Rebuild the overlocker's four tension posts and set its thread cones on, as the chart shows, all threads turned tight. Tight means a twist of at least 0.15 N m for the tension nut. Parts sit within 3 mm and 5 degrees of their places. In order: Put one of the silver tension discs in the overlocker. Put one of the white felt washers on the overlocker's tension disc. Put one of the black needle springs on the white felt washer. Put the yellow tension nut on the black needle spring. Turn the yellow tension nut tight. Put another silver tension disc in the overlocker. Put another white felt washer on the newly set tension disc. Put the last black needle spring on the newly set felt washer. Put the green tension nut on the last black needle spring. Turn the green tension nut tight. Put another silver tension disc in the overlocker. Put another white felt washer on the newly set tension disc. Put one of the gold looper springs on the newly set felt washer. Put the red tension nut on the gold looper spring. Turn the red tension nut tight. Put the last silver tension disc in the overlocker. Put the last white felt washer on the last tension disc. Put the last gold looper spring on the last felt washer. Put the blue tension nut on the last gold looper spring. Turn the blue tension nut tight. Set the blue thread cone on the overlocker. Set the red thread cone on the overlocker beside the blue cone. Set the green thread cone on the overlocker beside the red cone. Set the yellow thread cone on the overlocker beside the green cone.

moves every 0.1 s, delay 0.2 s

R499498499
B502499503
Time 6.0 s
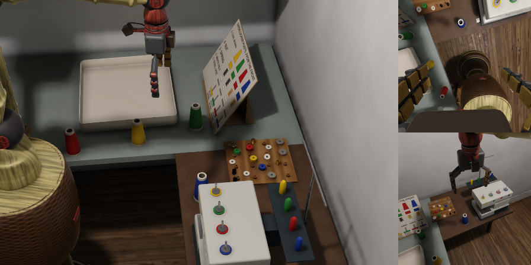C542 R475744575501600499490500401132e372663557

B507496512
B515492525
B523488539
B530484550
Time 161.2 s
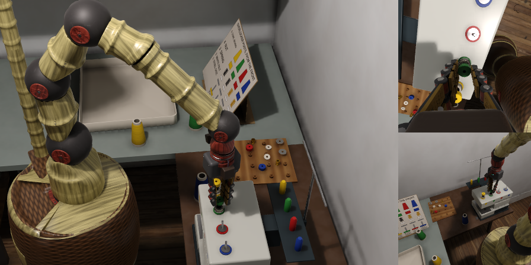C542 R518804518499600500405499468024e438671535

R499499500500560500500
R499499500499560500500
R499499500499560500500
R499499500499559500500
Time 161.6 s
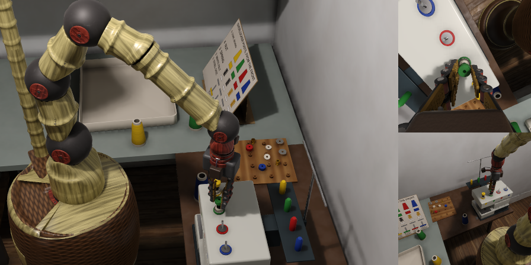C542 R518804518500600501413500549024e438671535

R499499500500559500500
R499499500500547500500
R499499500499525500500
hold
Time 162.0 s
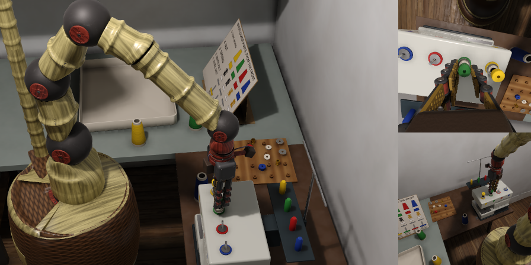C542 R518804518500600500477500597024e438671535

R499498500500501500500
hold
hold
R499498500500500500508
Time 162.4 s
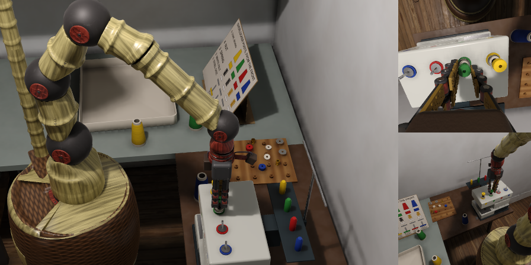C542 R518804518500600500500500600024e438671535

hold
hold
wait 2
R498499500
R498499500500496500500
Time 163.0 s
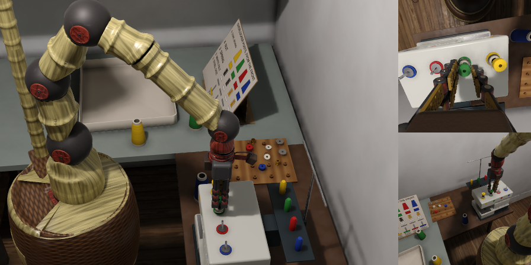C542 R518804518500600500500500600030e438671535

R498499500500478500500
R498498500500457499500
R499498500501446499500
R499498500501443499500
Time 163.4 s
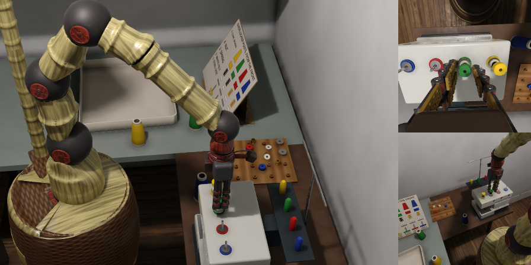C542 R518804518500600500480500598033e438671535

R499499500500443500500
R498499500500443500500
R499499500500443500500
R499498500501443499500
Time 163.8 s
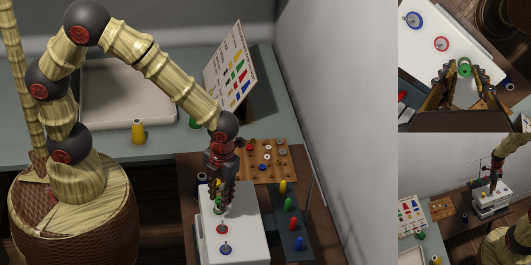C542 R518804518500600500416500555033e438671535

R499498500501443499500
R499498500501443499500
R499499500500443500500
R499499500500444500500
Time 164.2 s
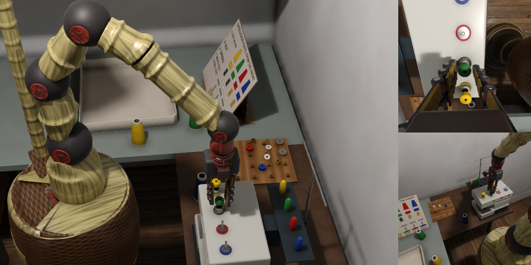C542 R518804517500600500402500478033e438671535

R499499500500444500500
R499498501501443499500
R499498501501443499500
R498498500500443499500
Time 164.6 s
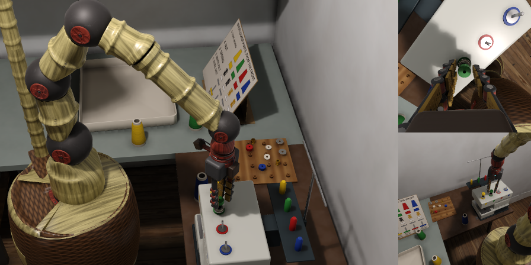C542 R518804517500600500447500415033e438671535

R499499500500443499500
R499499501500443500500
R499499501500443500500
R499498501500447499500
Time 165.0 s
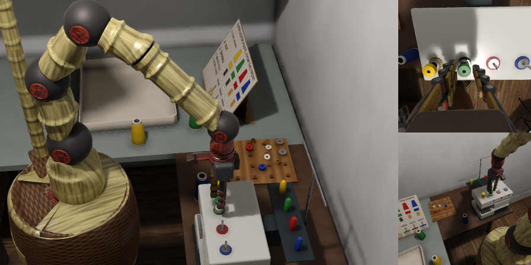C542 R518804518500600500524500403033e438671535

R498498500501465499500
R498498500500486500500
hold
R499498501500500500486
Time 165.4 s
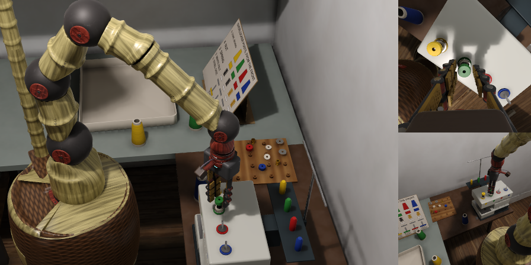C542 R518804518500600501575500434033e438671535

hold
hold
R499499500
R499499500
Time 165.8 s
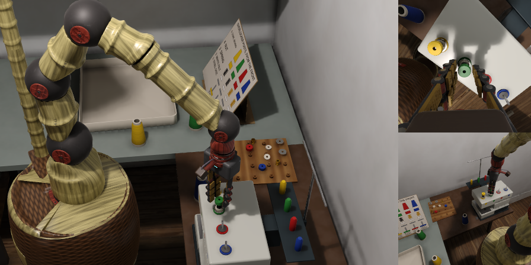C542 R518804518500600500575500434029e438671535

hold
hold
R499499500500500500493
R499499500500504500504
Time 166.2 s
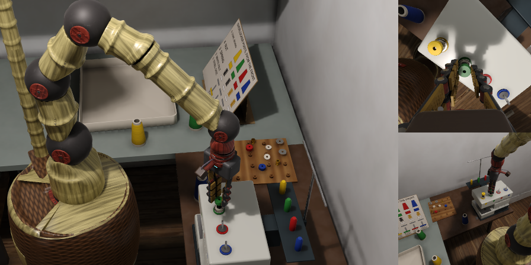C542 R518804518500600500575500434024e438671535

R499499500499522500500
R499499500499541500500
R499499499500552500500
R499499499500554500500
R499499499500555500500
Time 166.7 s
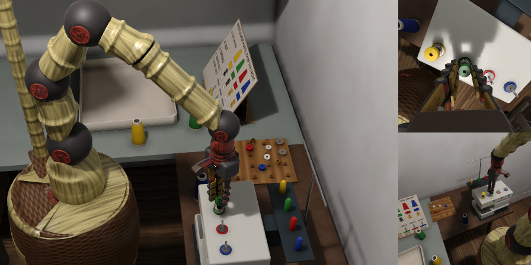C542 R518804518500600500554500416024e438671535

R499499500499555500500
R498499500499555500500
R498499500499555500500
R498499500500555500500
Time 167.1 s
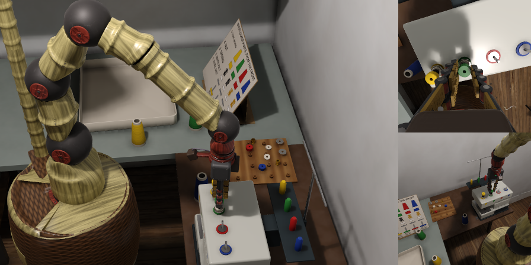C542 R518804518500600500480500402024e438671535

R499499500500555500500
R499499499500555500500
R499499499500555500500
R499499499499556500500
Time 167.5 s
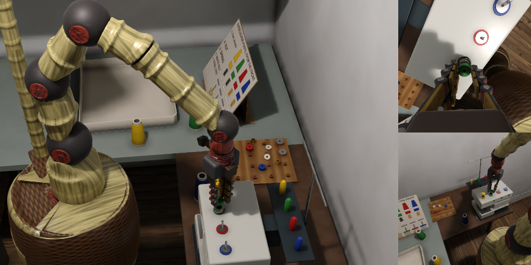C542 R518804518500600500418500443025e438671535

R499499499500556501500
R499498500499555501500
R499498500499552500500
R499498500499534500500
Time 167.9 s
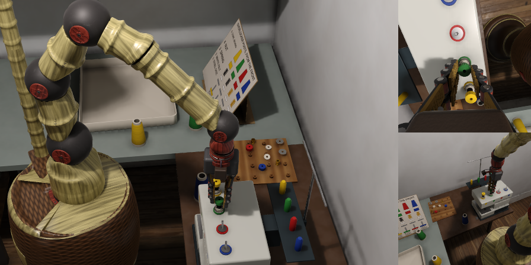C542 R518804518500600500401500516025e438671535

R498498499500515499500
R498498499
hold
hold
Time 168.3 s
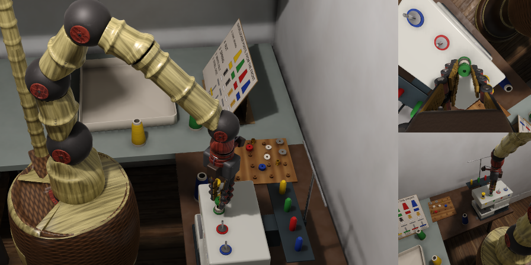C542 R518804518500600500420500560024e438671535

R499498500500523501500
R498498500500546501500
R499498500499558501500
R499498500499555500500
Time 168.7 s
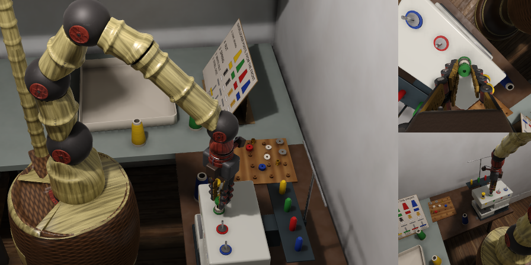C542 R518804518500600500427500568025e437671535

R498499500499537500500
R498499500500516500500
hold
hold
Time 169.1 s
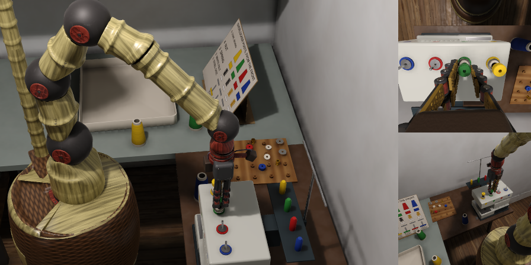C542 R518804518500600500488500599025e437671535

R498499500500500500511
hold
hold
hold
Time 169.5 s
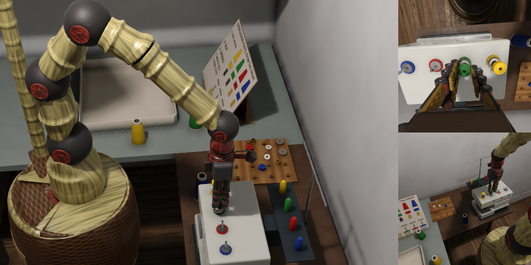C542 R518804518500600500491500600024e438671535

hold
hold
hold
hold
R499484500
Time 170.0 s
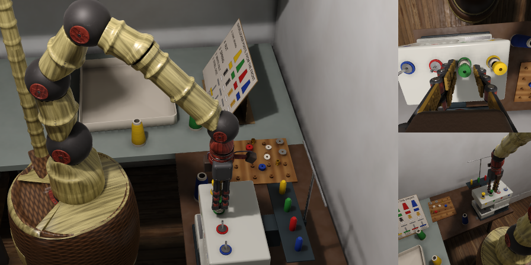C542 R518805518500600500491500600035e438671535

R501471503500499500500
R509469516500495499500
R517479532500490500500
R524491545500486500500
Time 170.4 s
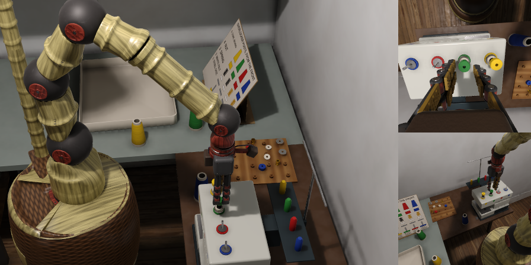C542 R519798518500600500490500600035e435669536

R529500550500485500500
R528508551501484500500
R527511550501484500500
R526515549501484500500
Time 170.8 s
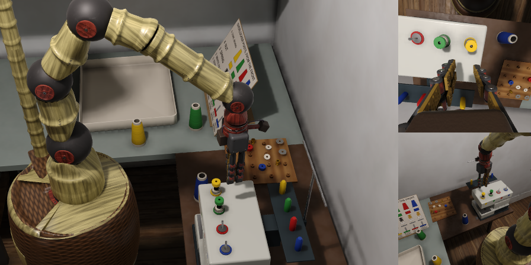C542 R529795537500600499472501596035e439670539

R526518548501484499500
R526521548501484499500
R526524547501484499500
R525527545501484499500
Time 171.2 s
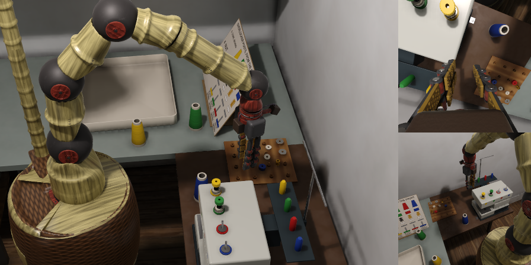C542 R540802557500600499451501587035e452674545

R525530544502484499500
R524531543502484499500
R524531542501484499500
R524531542501484499500
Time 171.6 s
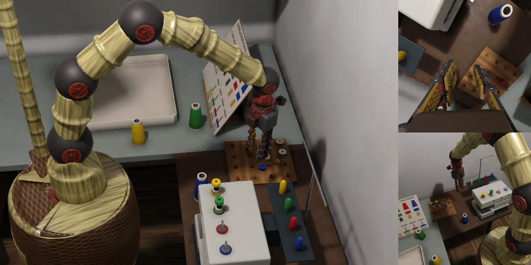C542 R551813575499600499433500574035e466682554

R524532543501484499500
R524532542501484499500
R524532542501484499500
R524532542501484499500
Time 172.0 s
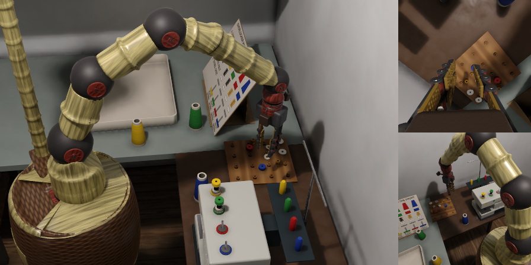C542 R561826593499600499418500557035e479694564

R525532542501484499500
R525532542501484499500
R524532542501484499500
R523533540502485499500
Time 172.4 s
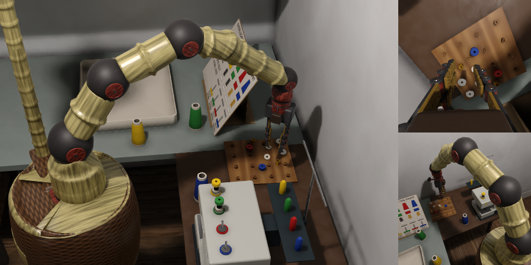C542 R571840611499600499407500537035e490709575

R521534536502487499500
R515532523501491499500
R507527510501495499500
R502515501
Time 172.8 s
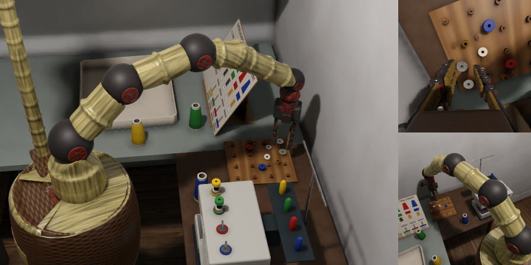C542 R580853627499600499402499518035e499727585

R499505498
hold
hold
hold
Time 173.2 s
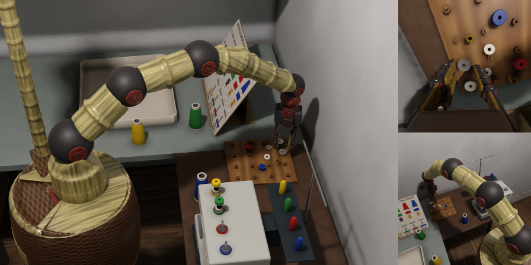C542 R581859628500600500401500515035e501734587

hold
R500498498
R500498497
R500498497
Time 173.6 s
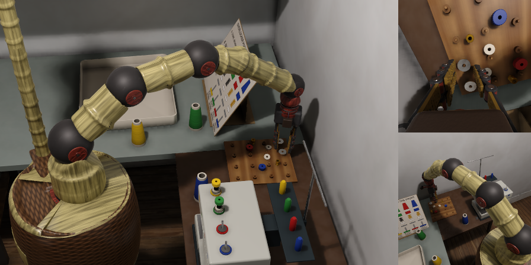C542 R581860628500600500401500515035e501734587

hold
hold
R499499497
R499501496
R499506496
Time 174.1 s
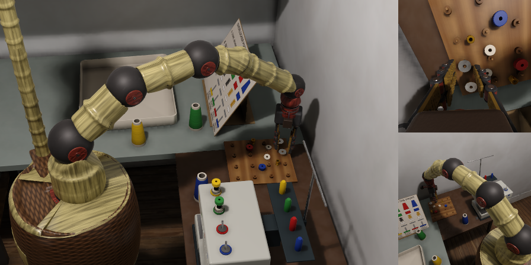C542 R581860628500600500401500515035e501734587

R499510498
R499510499
R500505499
hold
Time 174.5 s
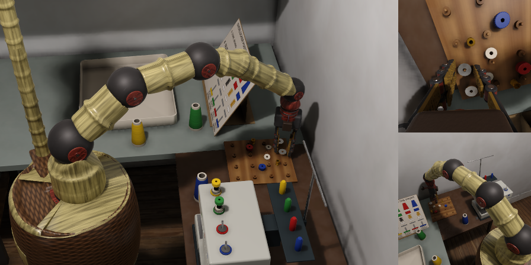C542 R581863627500600500401500515035e502736587

R499498499
R499498499500500500490
R499498499
hold
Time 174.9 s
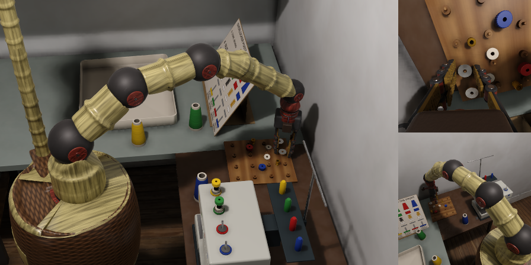C542 R581864627500600500401500515035e502737587

hold
hold
hold
hold
